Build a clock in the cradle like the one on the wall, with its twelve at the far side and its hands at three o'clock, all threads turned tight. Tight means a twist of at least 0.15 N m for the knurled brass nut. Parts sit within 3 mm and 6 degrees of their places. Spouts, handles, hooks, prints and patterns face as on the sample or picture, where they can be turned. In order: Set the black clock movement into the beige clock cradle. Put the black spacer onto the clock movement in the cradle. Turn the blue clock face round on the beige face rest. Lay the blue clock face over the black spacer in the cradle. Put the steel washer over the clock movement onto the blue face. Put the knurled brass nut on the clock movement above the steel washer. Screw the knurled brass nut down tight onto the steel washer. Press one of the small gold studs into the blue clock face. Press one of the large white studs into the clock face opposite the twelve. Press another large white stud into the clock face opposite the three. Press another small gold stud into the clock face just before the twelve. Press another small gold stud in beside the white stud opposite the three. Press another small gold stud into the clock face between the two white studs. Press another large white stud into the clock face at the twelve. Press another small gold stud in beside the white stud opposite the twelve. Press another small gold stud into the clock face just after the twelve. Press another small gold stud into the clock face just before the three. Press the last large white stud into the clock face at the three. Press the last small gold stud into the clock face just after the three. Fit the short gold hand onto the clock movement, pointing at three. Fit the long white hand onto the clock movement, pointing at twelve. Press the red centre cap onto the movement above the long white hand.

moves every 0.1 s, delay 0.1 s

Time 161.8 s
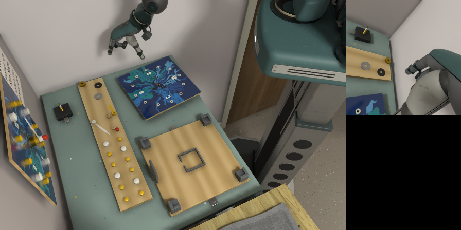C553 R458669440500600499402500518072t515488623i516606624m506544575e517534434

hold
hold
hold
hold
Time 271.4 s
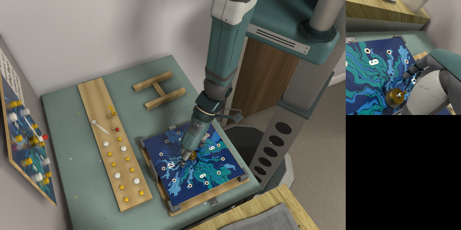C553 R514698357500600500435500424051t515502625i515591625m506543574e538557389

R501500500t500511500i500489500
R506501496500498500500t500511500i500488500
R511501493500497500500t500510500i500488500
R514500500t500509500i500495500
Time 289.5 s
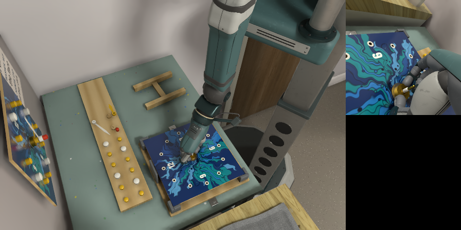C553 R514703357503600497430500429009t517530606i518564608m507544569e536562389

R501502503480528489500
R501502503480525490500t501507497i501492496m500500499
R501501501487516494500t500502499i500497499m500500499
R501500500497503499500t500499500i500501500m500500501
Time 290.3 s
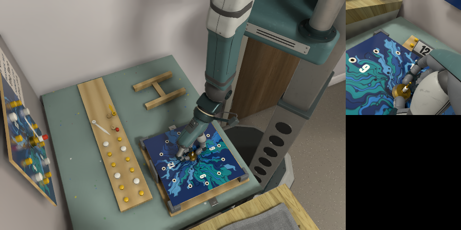C553 R515703357510598482416499445014t517526607i518567608m507544568e535564389

R500500500514475513500i500495500
R500500499505491505500t501505500i500495500
Rt500501498i500496498
R501501500500500500500t500502498i501495498m500500499
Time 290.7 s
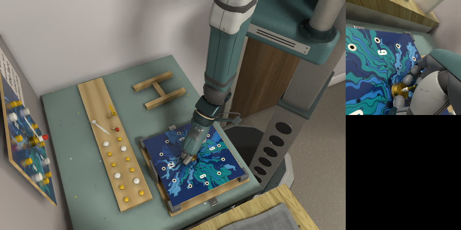C553 R514702358493600505443500418011t518528607i518566609m507543574e537562388

Ri501495497m500500497
R501500501499503499500
R500500502494513493500t500505498i500495498m500500497
R499500502489523488500
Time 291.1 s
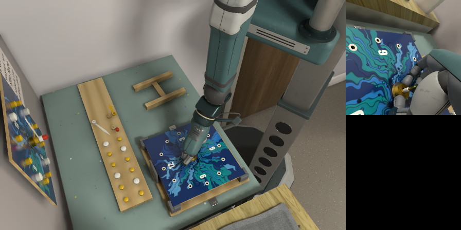C553 R514703357494600504442500418010t517528606i518564608m507543572e537562388

R499500502485528487500t501505498i501494498m500500498
R500501503482529487500t501505498i501493497
R500501503480528488500t502506498i501492497
R500501502480525490500t502505499i501494498
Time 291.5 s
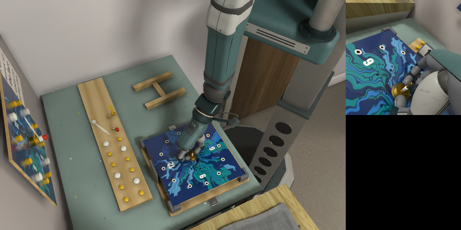C553 R515703357511598482416499446009t516530606i518564608m507543569e535564389

R501500502487515494500t501501499i501498499
R501499500497503499500t500498500i500501500
R500499499513484507500t500496501i500503499
R500499499525467514500t499495502i499503500
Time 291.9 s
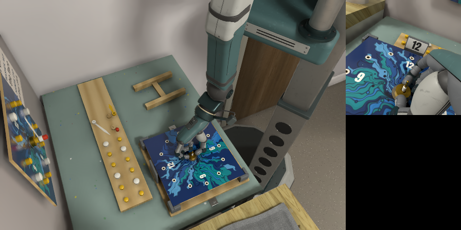C553 R515702357513592462406500466009t516530606i518565608m507543569e534567389

R500499499527460518500t500498500
R500499498523460519500t502505499i500495500m499500505
R500500499514474513500t502505499
Rt501504500i500498500
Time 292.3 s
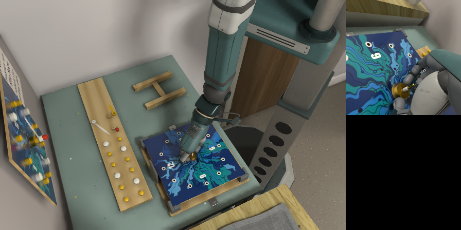C553 R514703358498600501437499423013t516527606i517566608m506543570e536562388

Rt500501499i500497499
Rt501507497i502491496m500501498
Rt501513494i503485492m501500497
Rt501515493i503484491m501500497
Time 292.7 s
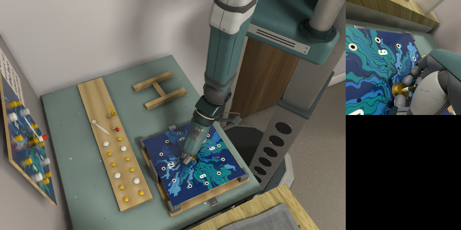C553 R514703358494600505443500418009t517529606i518564608m506544572e537562388

Rt501516493i503483491m500500497
R500500500499502499500t502516493m500500497
R500500501494512494500m500500497
R499501502489523488500m500500497
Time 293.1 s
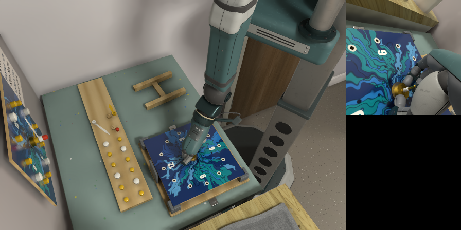C553 R514703358496600503440500420009t517530606i517564608m506543569e537562388

R499501502485528486500
R500501503483529487500m500500497
R500502503480528489500
R500502503480526490500
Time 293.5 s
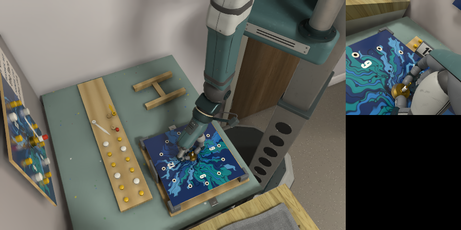C553 R515703357512597479413500450009t515530606i518564608m506544565e535564389

R500502502487516494500t505515493i503484491m500501498
R500502502495506498500
hold
hold
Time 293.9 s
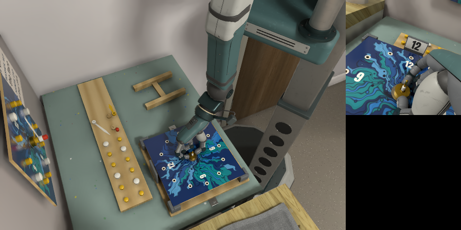C553 R515703357513591462405500467009t513530606i518564609m506544563e534568389

R500500500t504508497i501491496
R500499499502497501500t499500500i500499500
R500499498513483507500t500498500i500502500
R500499497524468514500t500495500i500504500
R500499498527460518500
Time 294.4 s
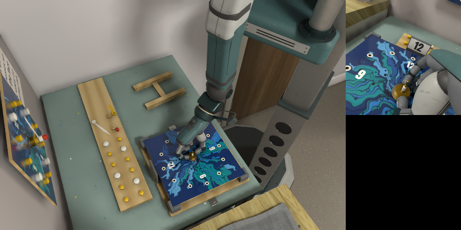C553 R515702357513595471409499458010t513530606i518566609m506544563e534566389

R499500499523460519500t505504501i500495499m500499511
R500500500513475513500t505504500i500494498
R501500500504491505500t504509497i501490495m500500506
R501500500t501506497i500493496m500501499
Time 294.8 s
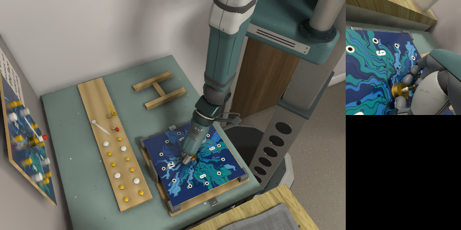C553 R514703358494600504442500419011t516529607i518566608m506543571e537562388

R500500500500500500500t501506498i501494498m500500497
Ri501494498m500500497
Rt501508497i501493497
Rt500509496i501491496m500500498
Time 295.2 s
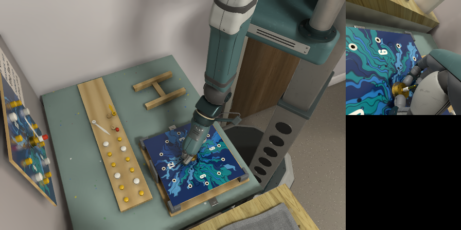C553 R514703358493600504443500418009t517530606i518564607m506544570e537562388

R500500500499502499500
R500500501494512493500
R500501502489523488500t501510496i502489496m500500499
R499501502485528486500
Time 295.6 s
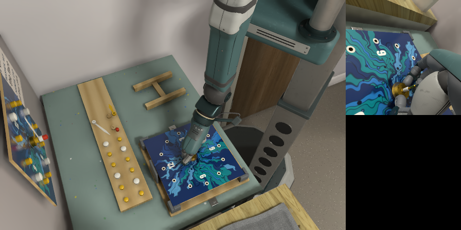C553 R514703358498600501437500422009t515530606i518564607m507544568e536562388

R500501503483529487500t504511495i502488495m500501498
R500502503480528488500
R500503503480526490500t505513494i502487494
R500502503487516494500
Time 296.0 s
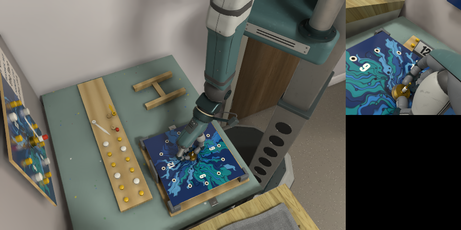C553 R515702357512596474411499454009t513530606i518564608m507544566e534565389

Rt507514493i502486492m500500498
R499503502499502499500t508514493i502485491
Rm500500498
Rt509513494i503485492
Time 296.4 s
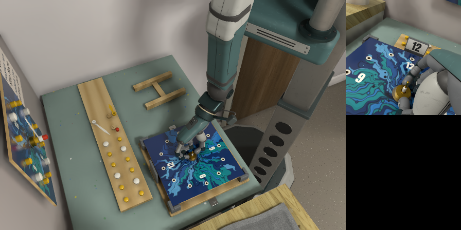C553 R515702357513591461406499467009t510531606i517565609m507545564e534568389

Rt507510496i502488495
R500502501t503504499i501496499
R500501500502498500500t499499500i499501500m500500501
R500500499514484506500t499496501i499503500
R500500499525468513500t499495500i499505500
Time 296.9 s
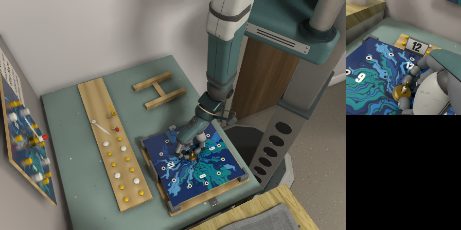C553 R515702357513592463406500466009t510530606i518565609m507545563e534567389

R500500499527460518500
R500500498522460519500t508504500i501495499m500499510
R501500499513475513500t508504500
Ri501494499
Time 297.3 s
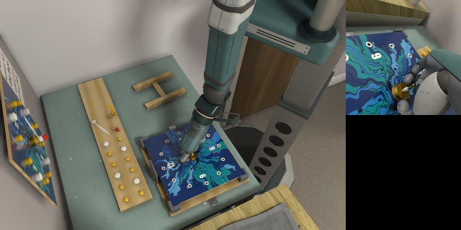C553 R514703358498600501437499423014t511527606i517568609m507544566e536562388

Rt502501499i500496498
R500500500500500500500t502508497i502490495m500500498
Rt502514494i503485492m500500497
Rt502515493i503485492m500500497
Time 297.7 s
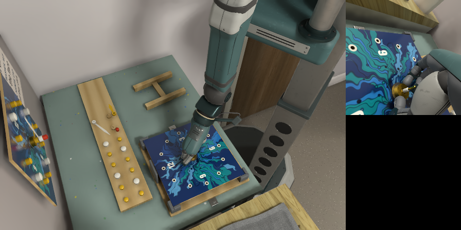C553 R514703358494600504443500418010t516529606i518564608m507544573e537562388

Rt502517493i503484492m500500497
R500500500499502499500t501515494i502485493m500500497
R500500501494512494500t501512495i502487494m500500497
R500501502489523488500t502513494m500500497
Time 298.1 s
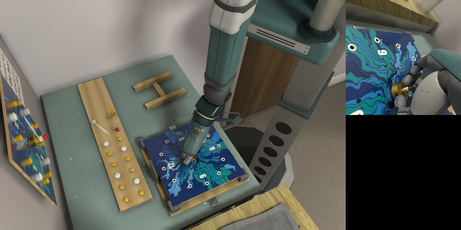C553 R514703358494600504442500418009t516530606i518564608m507544569e537562388

R500501502485528486500m500500497
R500501502483529487500i502487493m500500497
R500502503481528488500t505513493i501486492m500500497
R500502503480526490500t506513494m500501498
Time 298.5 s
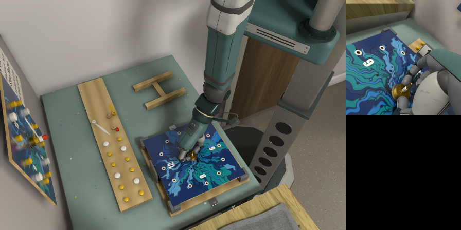C553 R515702357511598483416500446008t512530606i519563608m507544565e535564389

R500502503487516494500m500501498
R500502503495506498500
hold
hold
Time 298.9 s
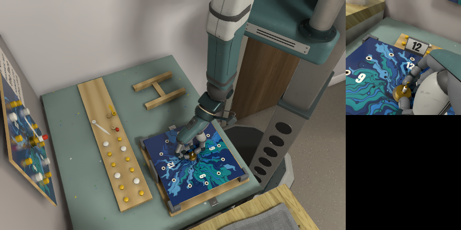C553 R515702356513591461406500467009t510531606i517564608m507545563e534568389

R500500500500500500500
hold
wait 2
Rt508511495i503487493
Rt503505499i501494498
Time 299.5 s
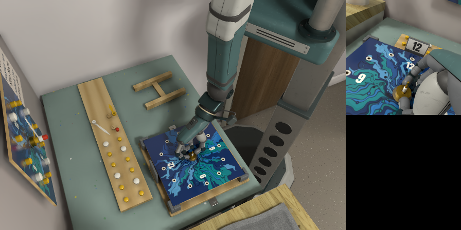C553 R515702356513591461406500467009t510531606i517564608m507545563e534568389

Rt500499500i500501500
Rt499497501i499503500
Rt499495500i499505500
hold
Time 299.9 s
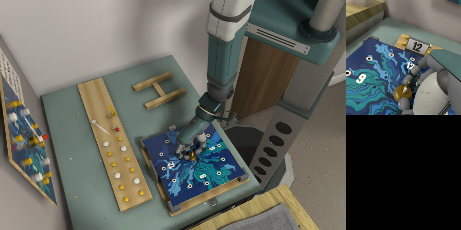C553 R515702356513591461406500467011t510530606i517566609m507545563e534568389

hold
Rt503499500i500500499m500499504
Rt505499500m500498507
R500499501t506499500m500498507
